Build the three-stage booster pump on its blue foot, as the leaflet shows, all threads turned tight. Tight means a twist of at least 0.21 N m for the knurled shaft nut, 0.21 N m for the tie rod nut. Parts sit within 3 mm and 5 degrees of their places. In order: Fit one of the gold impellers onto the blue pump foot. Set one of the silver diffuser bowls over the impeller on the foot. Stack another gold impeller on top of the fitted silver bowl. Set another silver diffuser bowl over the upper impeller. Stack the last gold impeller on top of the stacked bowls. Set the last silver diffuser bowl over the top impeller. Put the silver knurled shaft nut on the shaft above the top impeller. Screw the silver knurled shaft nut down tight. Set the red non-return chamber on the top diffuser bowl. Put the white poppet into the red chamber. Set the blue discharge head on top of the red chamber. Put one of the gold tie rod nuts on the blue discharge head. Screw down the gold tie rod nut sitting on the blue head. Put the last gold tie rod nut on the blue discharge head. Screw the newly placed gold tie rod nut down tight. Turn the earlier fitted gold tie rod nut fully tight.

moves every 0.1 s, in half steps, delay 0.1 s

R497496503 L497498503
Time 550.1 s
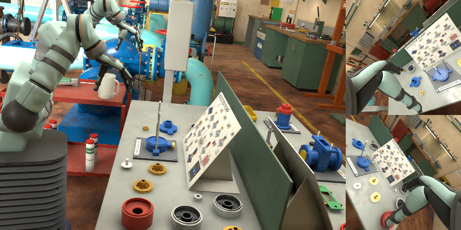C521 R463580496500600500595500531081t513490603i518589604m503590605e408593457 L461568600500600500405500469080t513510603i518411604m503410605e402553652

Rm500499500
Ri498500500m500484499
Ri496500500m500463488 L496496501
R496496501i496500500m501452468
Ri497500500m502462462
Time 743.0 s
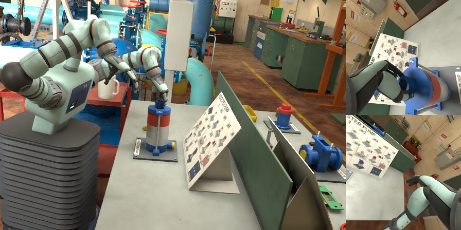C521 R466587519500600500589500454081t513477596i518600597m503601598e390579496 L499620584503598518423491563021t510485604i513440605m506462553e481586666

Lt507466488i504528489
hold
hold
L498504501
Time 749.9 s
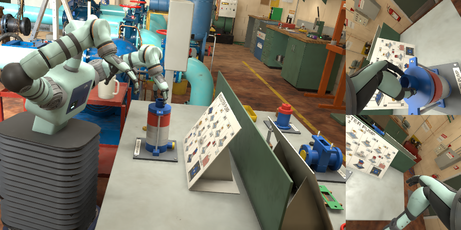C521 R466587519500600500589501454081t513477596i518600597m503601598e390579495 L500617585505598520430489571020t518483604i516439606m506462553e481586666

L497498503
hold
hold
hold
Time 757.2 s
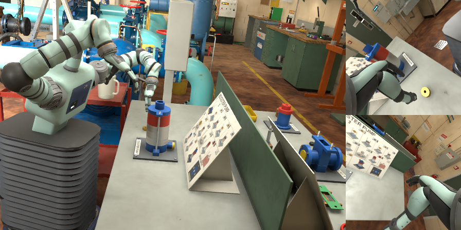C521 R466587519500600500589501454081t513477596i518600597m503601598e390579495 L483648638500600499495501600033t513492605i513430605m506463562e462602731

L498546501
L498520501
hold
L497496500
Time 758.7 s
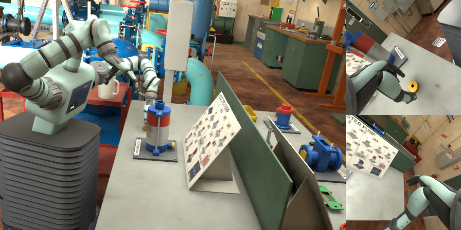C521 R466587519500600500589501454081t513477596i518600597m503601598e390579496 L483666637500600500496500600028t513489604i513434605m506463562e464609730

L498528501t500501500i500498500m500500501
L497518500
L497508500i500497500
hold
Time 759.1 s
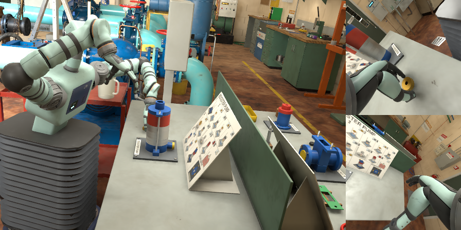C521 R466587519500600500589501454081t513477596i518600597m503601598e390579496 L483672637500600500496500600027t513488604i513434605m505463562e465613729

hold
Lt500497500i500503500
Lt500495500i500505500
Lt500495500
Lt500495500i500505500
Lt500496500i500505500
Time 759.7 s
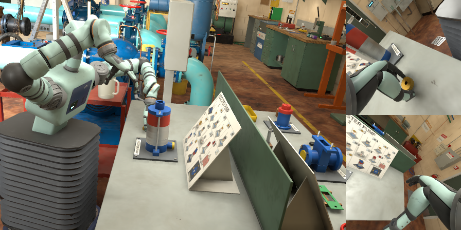C521 R466587519500600500589501454081t513477596i518600597m503601598e390579496 L483672637500600500495500600023t513486604i513436605m505463563e465613729

Lt500496500
Lt500496500i500504500
Lt500496500i500505500
Lt500499500i500502500
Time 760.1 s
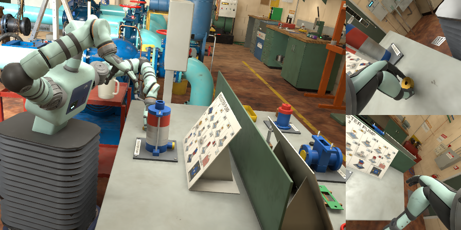C521 R466587519500600500589501454081t513477596i518600597m503601598e390579496 L483672637500600500495500600017t513482604i513441605m505463563e465613729

Lt500494498i501507498m500500498
Lt501488497i502511497m500500497
Lt501487497i502512497
Lt501486497i502513497m500500497
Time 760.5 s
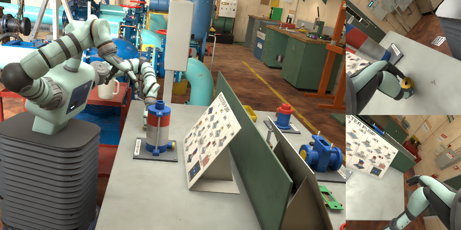C521 R466587519500600500589501454081t513477596i518600597m503601598e390579496 L483672637500600500495500600015t513480604i513443605m505463561e465613729

Lm500500497
hold
Lm500500497
hold
L498494501
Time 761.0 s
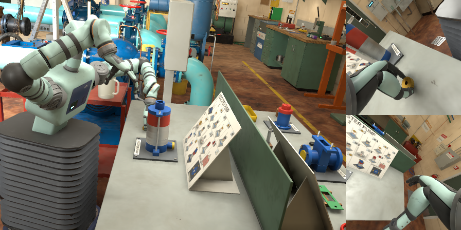C521 R466587519500600500589501454081t513477596i518600597m503601598e390579496 L483672637500600500495500600014t513480604i514443605m505463557e465613729

L498474501m500500498
L498446501
L497420500
L497400500i501513496m500499498
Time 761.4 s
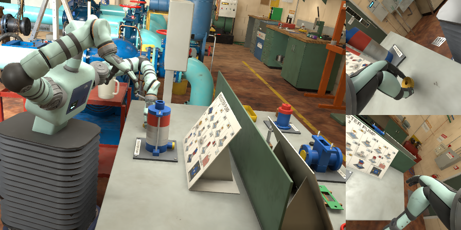C521 R466587519500600500589501454081t513477596i518600597m503601598e390579496 L484666637500600500495500600014t513479604i514443605m506463555e465610730

L497392500
L500390497500498500500e496456495
L504392486500494500500e503456482
L510396474500490500500
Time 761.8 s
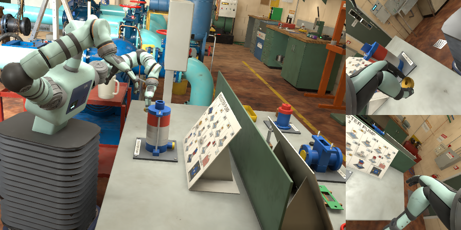C521 R466587519500600500589501454081t513477596i518600597m503601598e390578496 L484643637500600500495500600014t513480604i513443605m506462553e462600730

L515404459500484500500
L522408445499478498500
L527420432499472498500
L530430423499468498500
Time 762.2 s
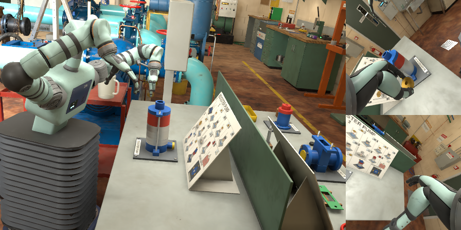C521 R466587519500600500589501454081t513477596i518600597m503601598e390579496 L487622628500600500483500599014t513480604i513443605m506462553e468592721

L532440419499466498500
L532452417499464498500
L530486423499468498500
L527522439499474498500
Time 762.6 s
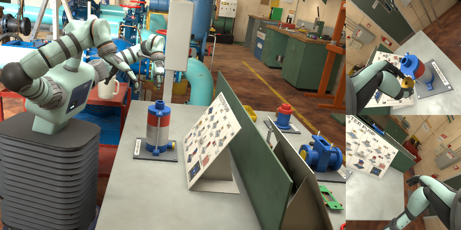C521 R466587519500600500589501454081t513477596i518600597m503601598e390579496 L495609610500600501458499591014t513480604i513443605m506462553e475582702

L516540466497484497500
L505540491
L498524504
L497506505500500500500
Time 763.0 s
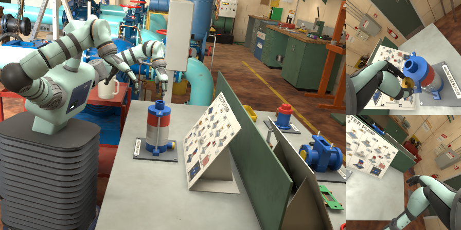C521 R466587519500600501589501454081t513477596i518600597m503601598e390579496 L499616601500600500447500585014t513480604i513443605m506462553e478583694

hold
hold
L500498500
L503500500
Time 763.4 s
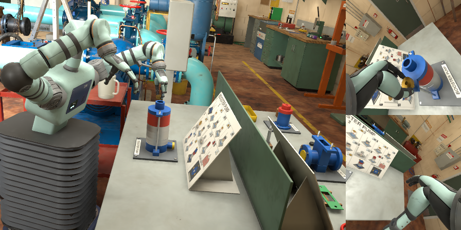C521 R466587519500600500589501454081t513477596i518600597m503601598e389579495 L498617601500600500447500585014t513480604i513443605m506462553e478583694

L506504501501500502500
L504506502
L500506503
L497506503
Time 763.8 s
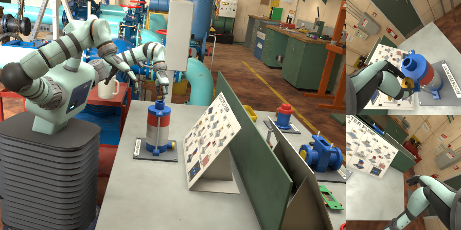C521 R466587519500600500589501454081t513477596i518600597m503601598e390579495 L500618601500600501447499585014t513480604i513443605m506462553e478584693

L497506503
L498506501
L498506501
hold
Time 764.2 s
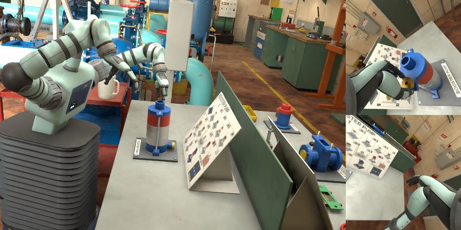C521 R466587519500600500589501454081t513477596i518600597m503601598e390579495 L499620601500600501447499585014t513480604i513443605m506462553e479585694

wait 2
Lt501492498i501507498
Lt500499500i500501500
L498500501t500501500i500499500
Lt500501500i500498500
Lt500502500i500498500
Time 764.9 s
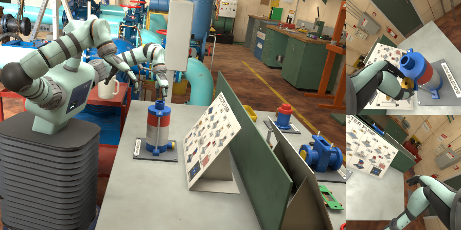C521 R466587519500600500589501454081t513477596i518600597m503601598e390579496 L499621601500600501447499585017t513482605i513442605m506462553e479585694

Lt500502500i500497500
Lt500503500
Lt500502500
Lt500501500i500498500m500501504
Lm500502506
Li500498500m500501507
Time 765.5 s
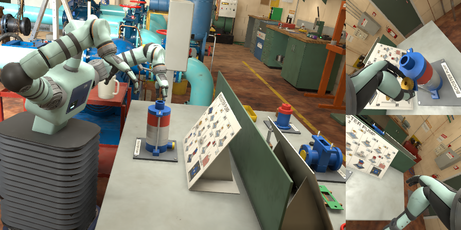C521 R466587519500600500589501454081t513477596i518600597m503601598e390579495 L499621601500600501447499585022t513485605i513439605m506463554e479585694

Lm500500505
Lm500500504
hold
Lm500500502
hold
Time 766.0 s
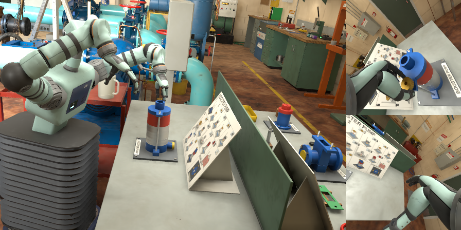C521 R466587519500600500589501454081t513477596i518600597m503601598e390579495 L499621601500600501447499585022t513485605i513437605m506464562e479585694

hold
hold
L498498504
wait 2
L517498517e499504508
L530500530e498508517
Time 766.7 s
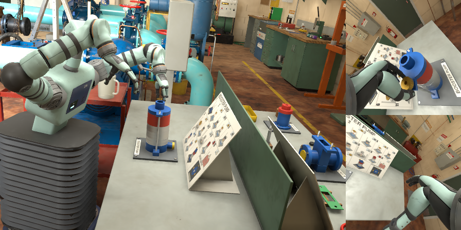C521 R466587519500600500589501454081t513477596i518600597m503601598e390579495 L499621601500600501447499585022t513485605i513437605m506464562e479585694

L503500529
L468498521499500498500
L452496501
L451496478
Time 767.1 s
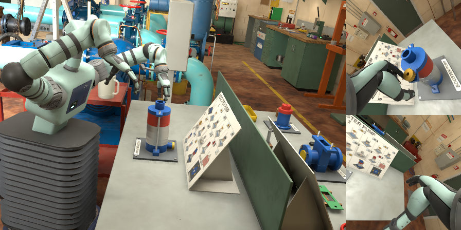C521 R466587519500600500589501454081t513477596i518600597m503601598e389578495 L500621606500600500447500585023t513485605i513436605m506464562e477585699

L460496458i503509500
L480496454i503514500
L511496466i501507500
L537500482i500501500
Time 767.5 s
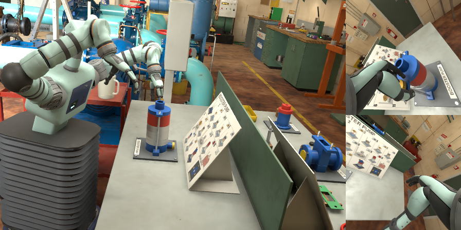C521 R466587519500600500589500454081t513477596i518600597m503601598e389578495 L493621599500600501447500585022t513485605i513437605m506464562e478583693

L551500505i499495501
L551502521i499489501
L533500537t494495499i499495500
L512500547t492489499i499499500
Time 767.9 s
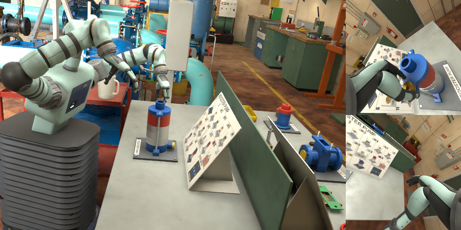C521 R466587519500600500589500454081t513477596i518600597m503601598e390578496 L502621599500600501447499585030t519493605i513438605m506464562e480586691

L483498540t497494499i500501500
R494494505499500498500 L458494524t500499500i500501500
L449494501
L451496478
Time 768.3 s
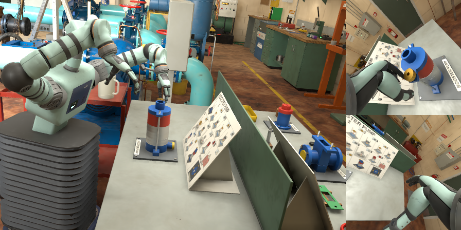C521 R466587519500600500589500454081t513477596i518600597m503601598e389579495 L500621606500600500447500585021t512484604i512436605m506464562e478586699

L461498459i503509500
L482496456i503514500
L512496467i501507500
L537498482i500501500
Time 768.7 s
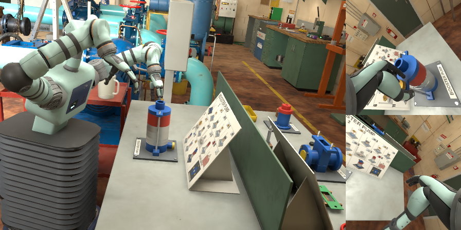C521 R466587519500600500589500454081t513477596i518600597m503601598e389579495 L493621599500600501447500585022t512485604i513437605m506464562e478583693

L549500503
L551502521i499490501
L535500539
L514500548t493490500i500498500
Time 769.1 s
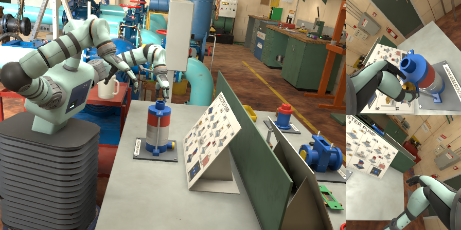C521 R466587519500600500589500454081t513477596i518600597m503601598e389578496 L502621599500600501447499585029t519493605i513438605m506464562e480586691

L485498541
L459496526t499498500i500501500
L448494499e491482502
L450496477t501501500
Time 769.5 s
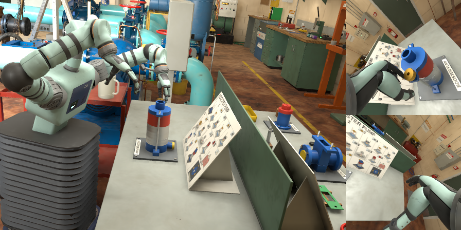C521 R466587519500600500589500454081t513477596i518600597m503601598e389579495 L500621606500600500447500585021t512484605i513436605m506464562e478586699

L461496459i503509500
L482494456i503514500
L513496466
L539500481i500501500
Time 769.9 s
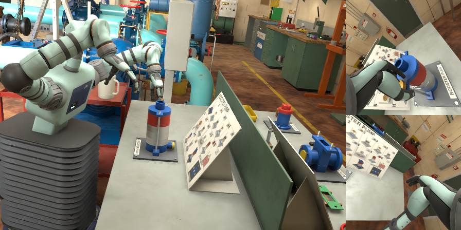C521 R466587519500600500589500454081t513477596i518600597m503601598e389579495 L493621599500600501447500585022t513484605i513437606m506464562e478583693

L549500503
L549502522i499489501
L535500539t494496499
L515500547t492490499i500498500
